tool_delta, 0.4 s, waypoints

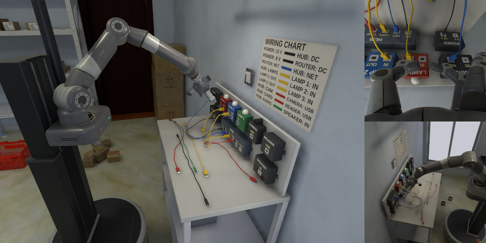R 184 449 1187, 55 81 19, -27 -5 96, 23, tips 0 -24 158, 30 120 161, 0 22 160, -30 119 162. Camera 671, 0 45 89, 100 1 0

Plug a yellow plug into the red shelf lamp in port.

R500499492499507501499t500500500i500504496m500500500r500505495
